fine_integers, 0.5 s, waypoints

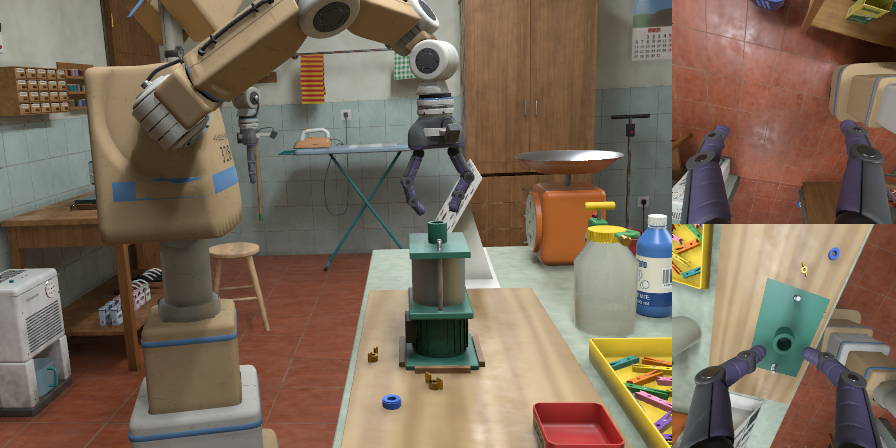R 446 -288 277, 0 0 -100, -100 -1 0, 41, tips 0 -29 146, 0 29 147. L 166 714 231, 0 0 -100, 0 -100 0, 126, tips 0 75 146, 0 -74 147. Base. Camera 117 -1365 470, 14 97 -19, 99 -15 -5
44649,-28766,27739,-22317,22093,22,4149,0,-2914,14583,0,2895,14680,16620,71394,23146,31402,11,-23,12610,0,7456,14602,0,-7408,14653,0,0,0

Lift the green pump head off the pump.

44677,-28767,25459,-22275,22122,-13,3907,0,-2668,14582,0,2651,14677,16631,71409,23133,31397,11,-23,12610,0,7456,14602,0,-7409,14653,-3,-7,-2
